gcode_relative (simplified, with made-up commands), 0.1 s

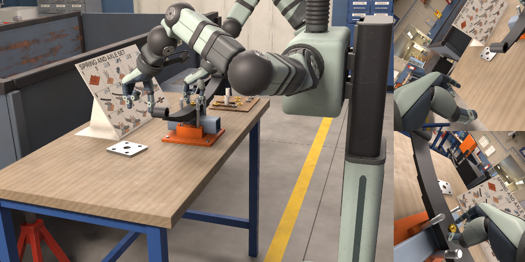R 463 -60 933, 3 2 -100, 94 35 3, 14, tips 13 21 105, 13 58 105, 6 37 62, -8 34 55. L 437 376 1042, 1 0 -100, -96 26 -1, 39, tips 12 -4 104, 12 -75 106, 5 -36 62, -8 -33 55. Base. Camera -121 1406 1388, 34 -88 -34, -93 -35 -3

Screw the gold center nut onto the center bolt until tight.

T1 G91 G1 X0.0 Y0.1 Z0.4 A0.0 B0.1 C10.9 S14.6
T2 G91 G1 X0.0 Y0.6 Z-0.2 A0.0 B0.0 C0.0 S39.2
